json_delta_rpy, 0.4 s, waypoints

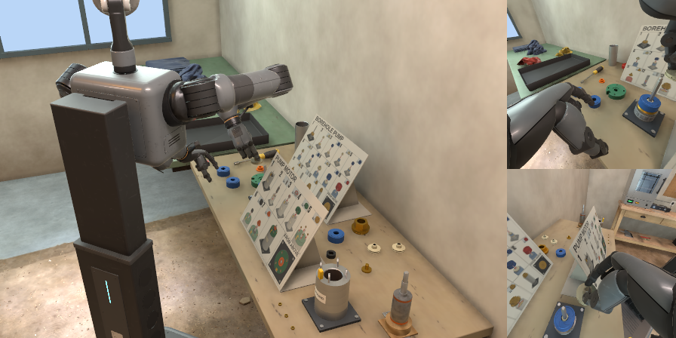R 475 -191 1008, 29 -30 -91, -82 -57 -7, 3, tips 17 33 123, 25 59 125, 6 45 64, -14 43 57. L 429 -25 926, 15 -49 -86, -95 -31 1, 49, tips 17 -1 123, 28 -91 125, 6 -43 75, -13 -41 66. Base. Camera -1019 -917 1857, 79 39 -48, 43 -90 -2

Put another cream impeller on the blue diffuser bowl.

{"right": {"position": {"x": 20.3, "y": 7.9, "z": -24.6}, "rotation": {"roll": 0.1, "pitch": -0.2, "yaw": 2.3}, "grip": 0.00, "thumb": {"thumb_x": 2.7, "thumb_y": 10.5, "thumb_z": -3.2}, "index": {"index_x": -1.0, "index_y": -10.8, "index_z": -3.9}, "middle": {"middle_x": 0.0, "middle_y": 0.0, "middle_z": -0.1}, "ring": {"ring_x": 0.1, "ring_y": -0.4, "ring_z": 0.0}}, "left": {"position": {"x": -0.5, "y": 0.1, "z": 0.2}, "rotation": {"roll": -0.1, "pitch": 0.0, "yaw": 0.0}, "grip": 0.51, "thumb": {"thumb_x": 0.1, "thumb_y": 0.0, "thumb_z": 0.0}, "index": {"index_x": 0.2, "index_y": -0.2, "index_z": 0.0}, "middle": {"middle_x": 0.0, "middle_y": -0.1, "middle_z": -0.1}, "ring": {"ring_x": -0.2, "ring_y": -0.2, "ring_z": -0.5}}}
